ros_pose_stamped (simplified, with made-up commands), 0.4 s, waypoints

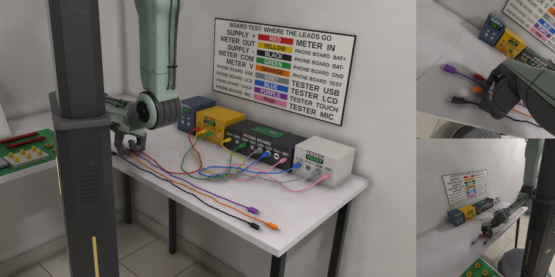R 81 379 10, 1 10 -99, 97 25 3, 0, tips 22 43 128, 27 62 131, 8 53 83, -13 49 74. Base. Camera -195 -1003 643, 36 85 -38, 93 -38 3
pose: {position: {x: 0.0812, y: 0.3794, z: 0.0096}, orientation: {x: -0.611, y: -0.790, z: -0.043, w: 0.028}}
gripper: {position: 0.0000}
thumb: {thumb_x: 0.0224, thumb_y: 0.0435, thumb_z: 0.1285}
index: {index_x: 0.0265, index_y: 0.0622, index_z: 0.1309}
middle: {middle_x: 0.0084, middle_y: 0.0528, middle_z: 0.0835}
ring: {ring_x: -0.0133, ring_y: 0.0488, ring_z: 0.0742}
base: {forward: 0.0000, left: 0.0000, turn_left: 0.000}

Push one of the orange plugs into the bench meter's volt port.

pose: {position: {x: 0.1093, y: 0.3748, z: 0.0575}, orientation: {x: -0.708, y: -0.703, z: -0.050, w: 0.042}}
thumb: {thumb_x: 0.0224, thumb_y: 0.0475, thumb_z: 0.1275}
index: {index_x: 0.0263, index_y: 0.0582, index_z: 0.1286}
middle: {middle_x: 0.0084, middle_y: 0.0529, middle_z: 0.0818}
ring: {ring_x: -0.0133, ring_y: 0.0498, ring_z: 0.0722}
